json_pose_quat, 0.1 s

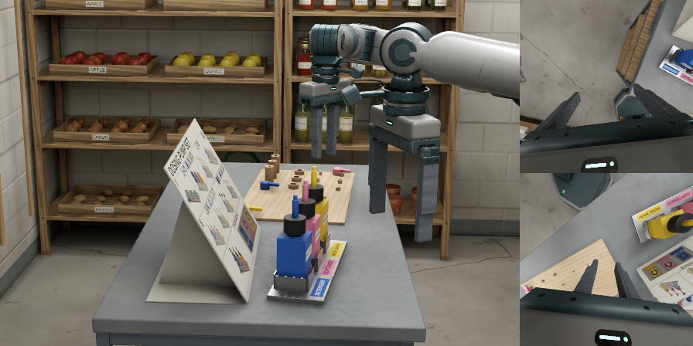R 477 -377 178, 0 1 -100, 93 38 1, 40. L 674 310 254, 0 0 -100, 0 -100 0, 128. Base. Camera 1323 1401 679, -35 -90 -27, -93 36 0
{"right": {"position": [0.477, -0.377, 0.178], "rotation": [0.000, -0.557, -0.831, -0.004], "gripper": 0.040}, "left": {"position": [0.674, 0.310, 0.254], "rotation": [0.000, 1.000, 0.000, -0.001], "gripper": 0.128}, "base": [0.000, 0.000, 0.000]}

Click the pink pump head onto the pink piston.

{"right": {"position": [0.440, -0.437, 0.158], "rotation": [0.000, -0.533, -0.846, 0.003]}, "left": {"position": [0.674, 0.310, 0.255]}}
